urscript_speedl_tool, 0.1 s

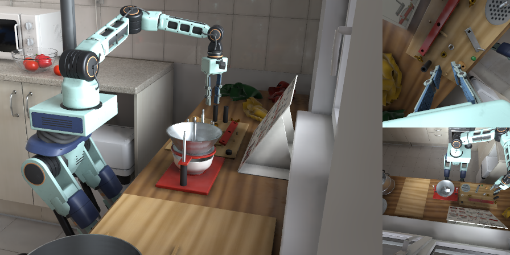R 111 537 1829, 0 100 0, -81 1 -58, 32. Base. Camera 663, 1 34 94, 100 -3 0

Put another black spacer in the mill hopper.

speedl(in_tool([0.000, 0.000, 0.000, 0.00, 0.00, 0.00]), a=5)
rq_move(195)
set_base([0.004, 0.124, -0.01])
